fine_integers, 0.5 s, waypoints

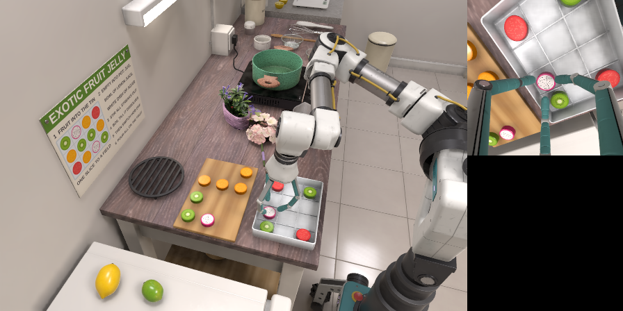R 449 63 45, 11 1 -99, -61 79 -5, 39, tips 0 -26 199, 22 13 200, -23 13 200. Base. Camera 303 640 808, 30 -66 -69, -91 -41 0
44899,6254,4463,-9923,28702,-332,3927,0,-2591,19931,2243,1286,19984,-2267,1340,19967,0,0,0

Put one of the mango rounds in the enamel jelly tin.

52913,3110,6886,-10144,29569,-117,4798,0,-2981,19926,2634,1528,19978,-2650,1555,19961,0,1,0
